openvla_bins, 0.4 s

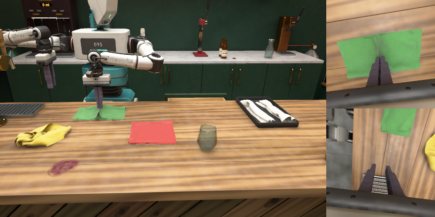R -577 -123 1239, 0 91 41, 4 41 -91, 29. L -331 -14 1253, 0 91 40, -100 2 -4, 2. Base. Camera 1463, 1 -91 -40

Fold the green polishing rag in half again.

128 128 128 128 128 128 57 128 129 129 128 128 128 0 128 128 128
